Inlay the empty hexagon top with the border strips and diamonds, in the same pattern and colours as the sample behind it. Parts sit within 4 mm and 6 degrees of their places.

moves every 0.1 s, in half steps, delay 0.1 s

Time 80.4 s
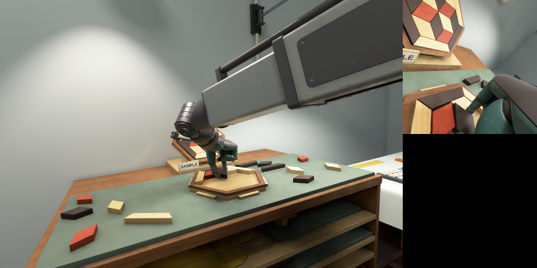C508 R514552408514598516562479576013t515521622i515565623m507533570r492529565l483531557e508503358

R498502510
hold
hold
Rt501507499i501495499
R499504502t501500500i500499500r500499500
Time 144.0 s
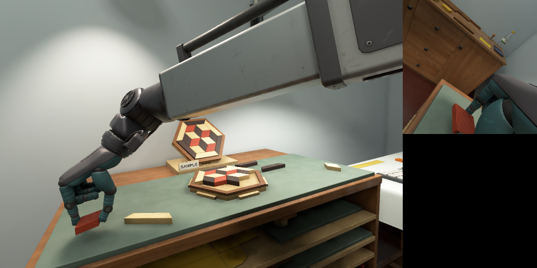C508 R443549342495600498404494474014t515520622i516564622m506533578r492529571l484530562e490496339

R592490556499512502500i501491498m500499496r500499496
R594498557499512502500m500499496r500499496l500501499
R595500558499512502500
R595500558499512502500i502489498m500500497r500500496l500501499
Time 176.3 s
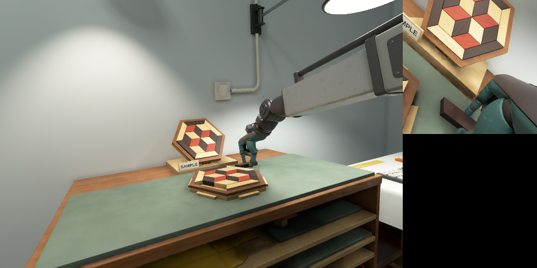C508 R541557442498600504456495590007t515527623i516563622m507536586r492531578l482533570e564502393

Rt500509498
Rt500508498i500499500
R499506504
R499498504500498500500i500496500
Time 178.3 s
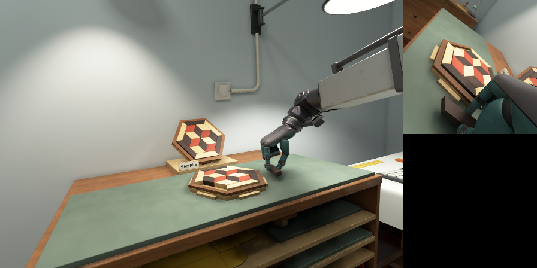C508 R555553409495600500400495500001t515532622i516564622m507532573r492528566l483531557e587498389

hold
R502512501
R506522500500502500500
R506520500
R502514501
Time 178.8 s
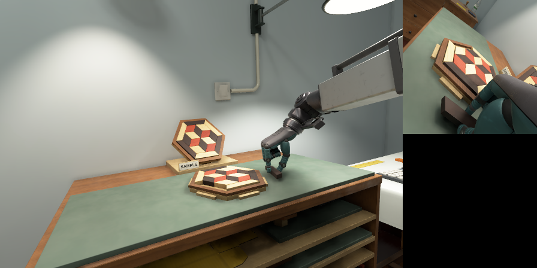C508 R555555409495600499400495501001t515532622i516564622m507532571r492528565l483531557e588500389

hold
hold
hold
Rt501509497i501491498
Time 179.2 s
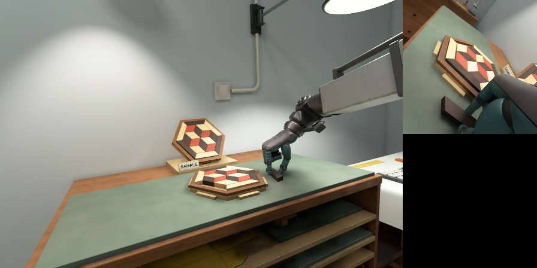C508 R556557409495600499400495501001t515532622i516564622m507532571r492528565l483531557e588502389

R500498500t500503499i500497499r500500499
Rt500499500i500501500r500500499
Rr499500500
Rt500499500i500501500r499500500
R499498502i500501500r500500499
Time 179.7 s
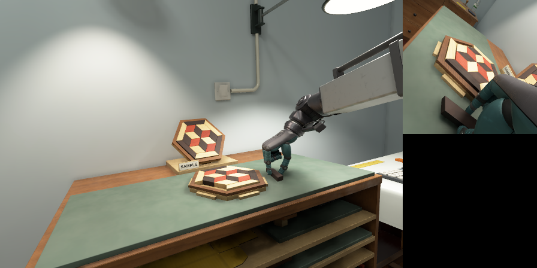C508 R556557409495600499400495501003t515530622i515565622m507532571r492528565l483531557e588502389

R499482502500504500500t500497499i500503500r501500500
R498466499500510500500t501492500i500507501m500501503r500500503l500500503
R498470499500524500500t501490500i500510501m500501506r499501506l500500505
R500482500500538500500t500491500m500500509l499501510
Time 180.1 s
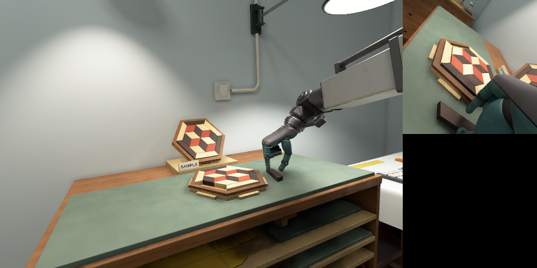C508 R556552409495600500400495507010t515526622i516570623m507532572r492528567l483530558e588499388

R500492500500556500500m500502510r499503506l499501506
R500498500500568500500t500498500m500502506r500502505l500501504
R500500500502572501500i499500500m500502504r500502504l500501502
R498500499502574501500m499501503r500501503l500501502
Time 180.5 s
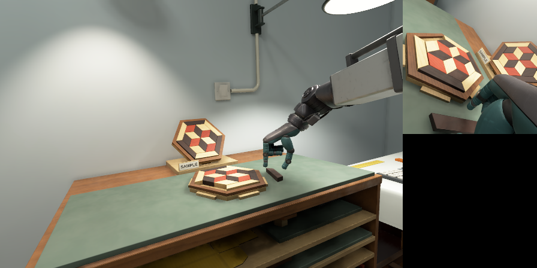C508 R556551409495600501412495547021t515519622i516576623m507534582r491531575l482531565e587496377

R498500499502574501500m499501503r500500503l500501505
R498502499501574498500m499501503r500500502
R497502501501574498500m500501502
R497500501501574498500m500501502
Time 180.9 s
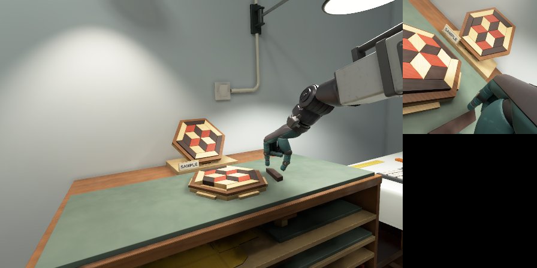C508 R556551409497600503449496586021t515519622i515576623m506535585r491531578l482532570e581496363

R497500501501574498500
R497498501501574498500m500501501
R497496501501574498500
R497492501501574498500
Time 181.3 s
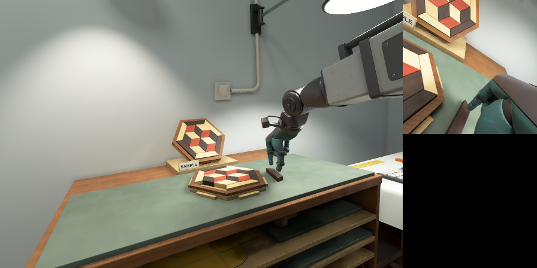C508 R556550409499600504500496600022t515519622i515576623m506536587r491531579l482532570e569495357

R499490504501574498500
R499490504501576496500
R499490502500576496500
R499492502499574497500
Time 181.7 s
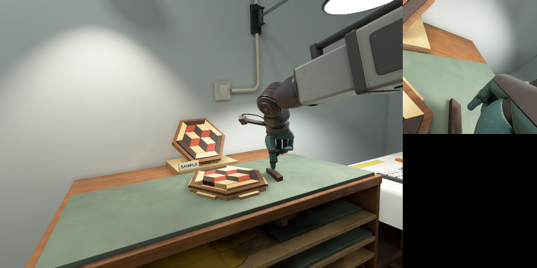C508 R555548409502600505551495586022t515519622i515576623m506536587r491531579l482532570e555494358

R500500504499574497500
R502506505498574499500
R501508503498574499500
R501510503496572499500
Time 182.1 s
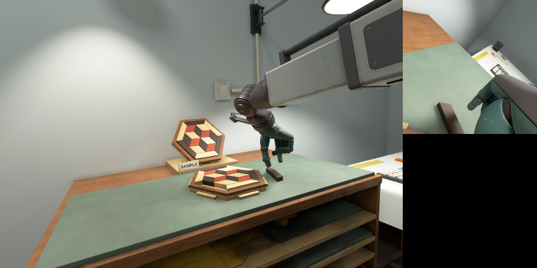C508 R556548409504600503585495553022t515519622i515576623m506536587r491531579l482532570e543494368

R501508503497564497500
R501506503498552499500
R499504502498536499500
R499502502498522499500
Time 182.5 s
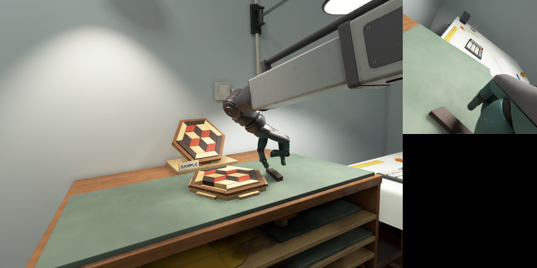C508 R556549409505600501599495510022t515519622i515576623m506536587r491531579l482532570e537496381

R499500502498510499500
hold
hold
hold
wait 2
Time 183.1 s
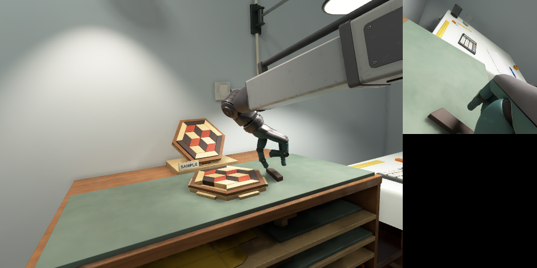C508 R556550409506600500600494500022t515519622i515576623m506536587r491531579l482532570e536496384

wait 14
R500526500t500502500i500491500
R500546500t500506500i501488499
R500542500t500509500i501489499
R499524502t500511500
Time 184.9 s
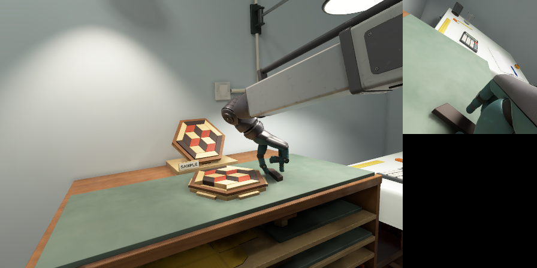C508 R556554409506600500600494500017t515521622i515569623m506536587r491531579l482532570e536500384

Rt500511500
R502506501t500510500i500499500
Rt500506499i500496499
Rt500508499i499500500
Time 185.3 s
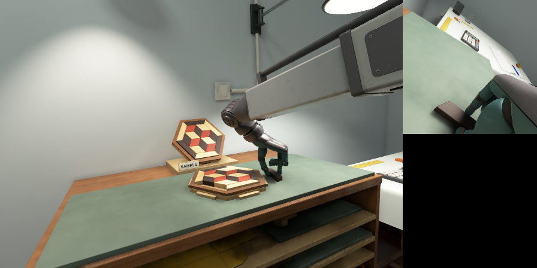C508 R555557409505600500600495500007t515528623i516564622m506536587r491531579l482532570e536502384

Rt500506498i500504500
R504506501t500510497i500501500m500500499r500500498
R504498501499498497500t501514496i501494499m500498496r500499496l501499497
R502486501499496497500t501517495i501489498l501499496
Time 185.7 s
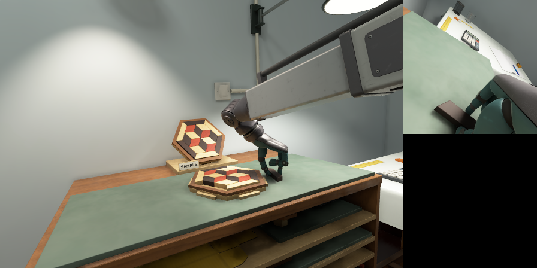C508 R556557409505600500600495500005t515531622i516565622m506536587r491531578l482532570e536502384

R493462497500488500500t501511496m500498496r500499496l502499496
R480450490500480500500i502488498m500498496r500499496l502499496
R459460479500472500500m500498496r500499496l501500496
R438478471500466500500m500499496r500499496l501499496
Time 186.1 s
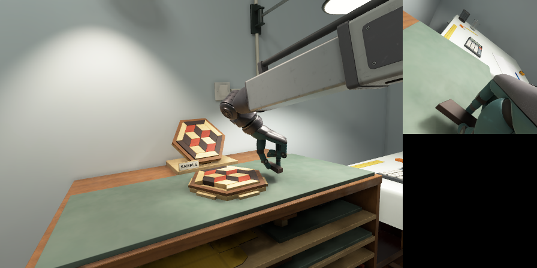C508 R554550408505600500599495509001t515533622i515565623m506534582r492530574l483531565e535496381

R423490465500462500500m501499496r500499496l501499496
R416496462500462500500t501512496i501491498m501499496r500499496l501500496
R412500461500462500500m500499496r500499496
R412500461500462500500m500499496r500499496
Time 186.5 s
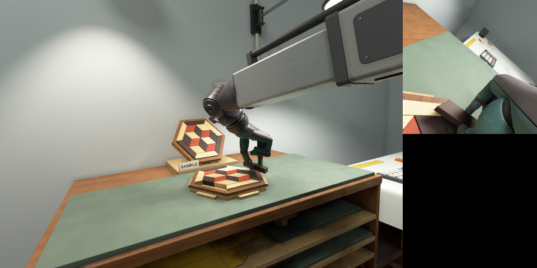C508 R537547400505600502592494538001t515532622i516564622m507532577r492529570l484530559e525494367

R412500461500462500500m500499496r500500496l500500498
R415500460499462502500
R417502460499462502500t502513496m500500497r500500496
R420502464499464502500
